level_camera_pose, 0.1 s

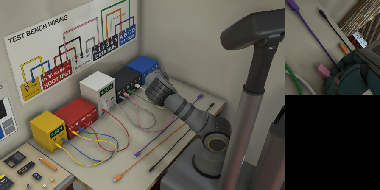R 181 997 1183, -2 100 7, 90 5 -43, 0, tips 15 33 90, 16 47 91, 5 37 62. Base. Camera 995, 1 61 80, 100 -2 0
R545749546498600507590505457000t500500500i500500500m500500500 B500500500

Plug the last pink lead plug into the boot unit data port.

R545750546498600507590505457000t504522483i505479484m500500497
